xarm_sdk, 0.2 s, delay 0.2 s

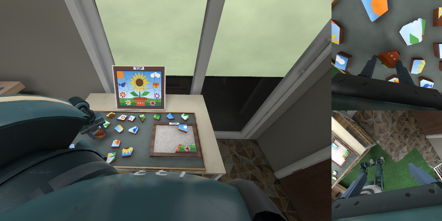R 362 -316 1281, 0 0 -100, 0 -100 0, 110. L 207 528 826, 0 0 -100, 95 -31 0, 50. Base. Head 32 46. Camera 97 43 1368, 59 37 -72, 53 -85 0
right.set_servo_cartesian([361.5, -316.1, 1281.2, -180.0, 0.0, 0.0])
right.set_gripper_position(850)
left.set_servo_cartesian([206.8, 528.5, 826.5, -180.0, -0.2, 72.1])
left.set_gripper_position(383)
base.move(0.0, 0.0, 0.0)
head.move(31.9, 46.0)

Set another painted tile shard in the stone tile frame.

right.set_servo_cartesian([361.7, -316.1, 1281.0, -180.0, 0.0, 0.0])
left.set_servo_cartesian([228.4, 484.0, 856.5, -180.1, 0.4, 49.2])
left.set_gripper_position(309)
base.move(-0.2, 0.1, 0.0)
head.move(31.9, 45.9)
